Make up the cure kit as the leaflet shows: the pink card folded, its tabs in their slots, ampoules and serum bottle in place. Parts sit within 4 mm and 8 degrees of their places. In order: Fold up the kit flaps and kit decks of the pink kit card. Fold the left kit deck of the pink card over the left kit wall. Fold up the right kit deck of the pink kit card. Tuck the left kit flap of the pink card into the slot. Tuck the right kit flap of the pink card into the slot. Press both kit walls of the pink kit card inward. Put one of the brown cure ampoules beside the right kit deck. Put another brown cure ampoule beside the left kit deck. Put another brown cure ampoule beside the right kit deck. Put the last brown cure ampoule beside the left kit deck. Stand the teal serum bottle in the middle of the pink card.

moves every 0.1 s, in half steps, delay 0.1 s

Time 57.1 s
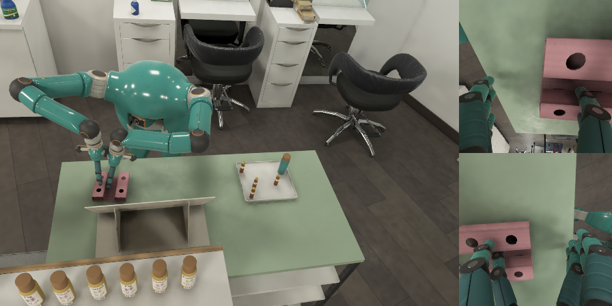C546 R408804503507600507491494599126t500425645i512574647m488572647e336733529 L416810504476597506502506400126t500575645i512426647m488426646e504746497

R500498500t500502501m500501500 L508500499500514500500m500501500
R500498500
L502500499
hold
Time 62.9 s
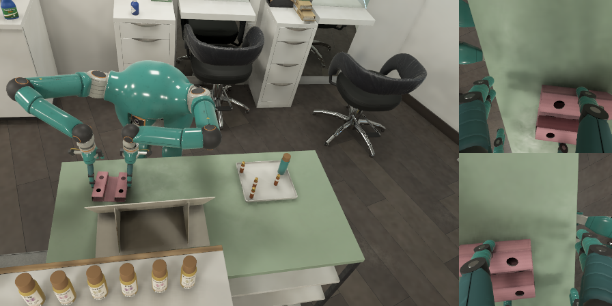C546 R400809502506600508493492599126t500425646i512574647m488574647e332736532 L435806505491599506511507401126t500576646i512426647m488426646e515741499

R509498501 Lt500499500
Lt500499500
R509500501t500502500 L491500499
Lt500499500
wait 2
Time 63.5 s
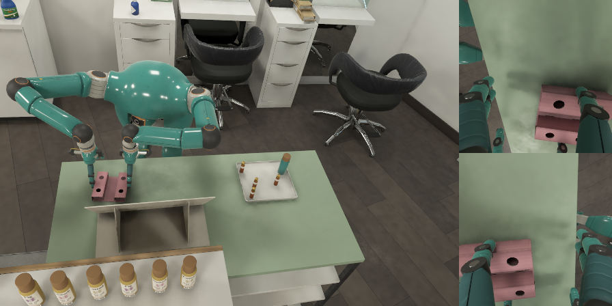C546 R400809502506600508494492600126t500425645i512574647m488574647e332736532 L435806505491599506511507401126t500575645i512426647m488426646e514741499

R503500501 L498498501e501494502
R496498501 L505498502t500498500
R490496502 L510496503
R487490499 L513490501
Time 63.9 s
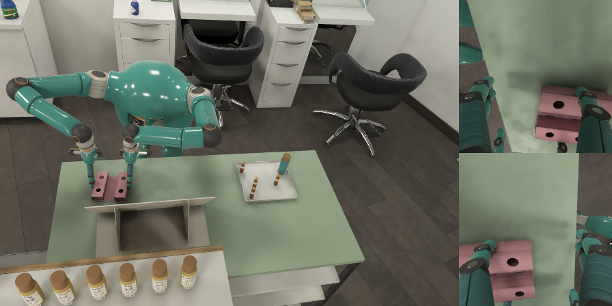C546 R400809503506599508492493599126t500426645i512574647m488574647e331736533 L436806505491599506510507401126t500574645i512426647m488426646e516740500

R487474499t500499500 L513470501t500501500
R489454500 L513448501
R479436502 L527434504
R463426504e481476538 L549432504
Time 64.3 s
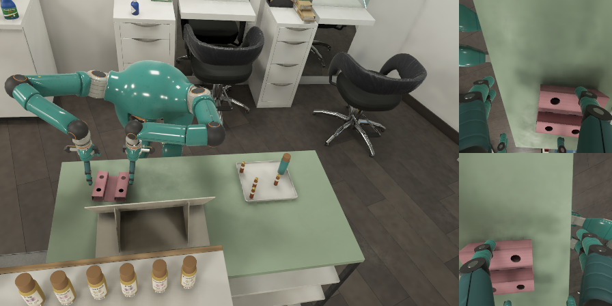C546 R397801502506599508490493599126t500425645i512574647m488574647e328733537 L439798506490599506508507401126t500575645i512426647m488426646e521736502

R440436506e470482550 L572448508
R422450509 L589466512
R414458510 L596474514
R414462510 L594476514
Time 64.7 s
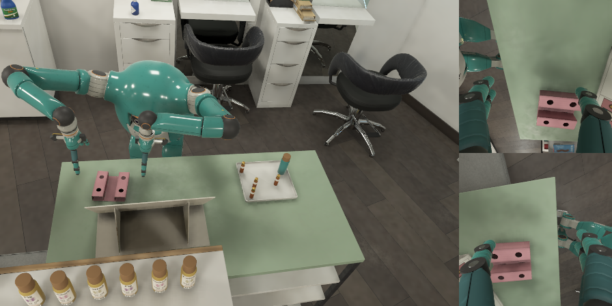C546 R382788504506599508491493599126t500425645i512574647m488574647e320732550 L456787508490599506508507401126t500575645i512426647m488426646e539733511

R422466509 L584480512e577494553
R435472509 L573482510
R455480507 L552486507
R473488502 L532492505
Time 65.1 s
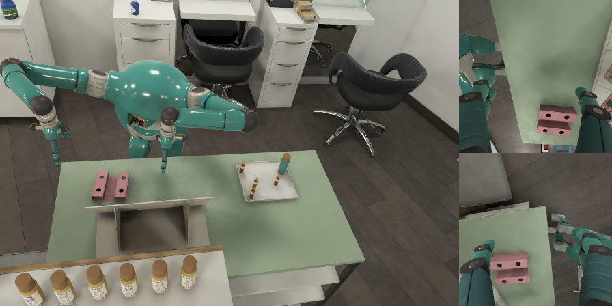C546 R367781506507599508491493599126t500425645i512574647m488574647e315733559 L473783511490599506508506401126t500575645i512426647m488426646e553733521

R487496501 L513498501
R496500500 L504500499
hold
hold
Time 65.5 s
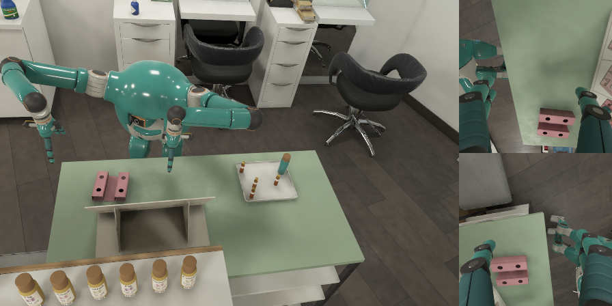C546 R364780506506599508491492599126t500425645i512574647m488574647e315733560 L476782511490599506508507401126t500575645i512426647m488426646e555733523

hold
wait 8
L510500503500504500500t500499500i500501500m500501500
L521500505500508500500t500493503i500505502m500505502
L544500508497514499500t500497500i500503500m500503500
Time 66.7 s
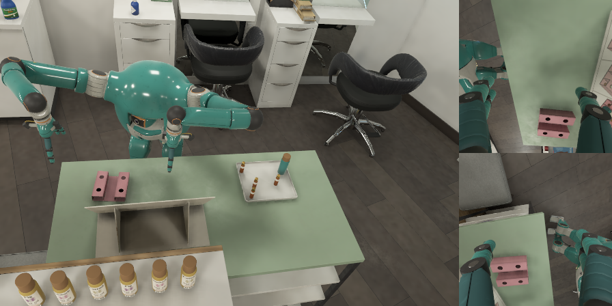C546 R364780506506599508491492599126t500425645i512574647m488574647e315733560 L478782511491599506505507400126t500573646i512427647m488428647e556733524

L569498511497520499500t500492500i500508500m500509500
L586498516497526499500t500492499i500509499m500510499
L594500519497530499500t500491499i500509499m500510499
L595500518497532499500t500493499i500509499m500510499
